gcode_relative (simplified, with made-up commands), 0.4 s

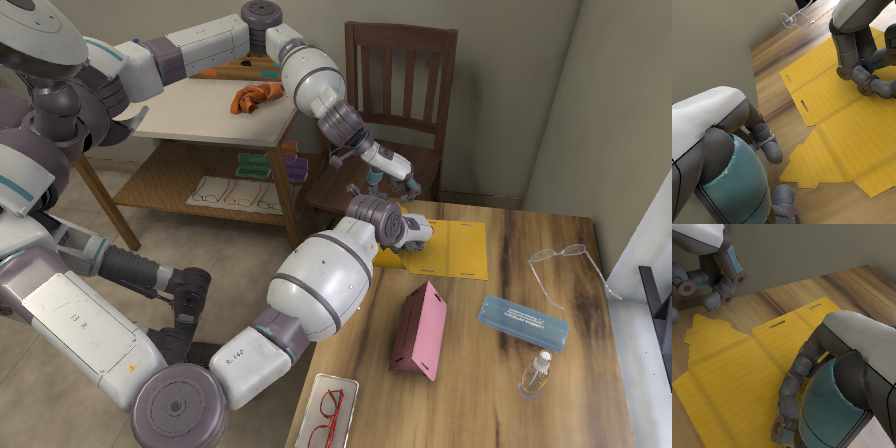R 790 14 748, -19 19 -96, 90 42 -9, 0, tips 24 48 132, 28 63 134, 9 56 80. L 776 172 764, 4 -1 -100, -99 11 -4, 14, tips 24 -34 133, 26 -83 135, 9 -54 93. Base. Camera 766 -667 1548, -12 69 -71, 99 8 -10

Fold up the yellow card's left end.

T1 G91 G1 X0.0 Y0.0 Z-1.5
T2 G91 G1 X8.1 Y1.4 Z-10.5 A0.0 B0.0 C0.0 S14.7
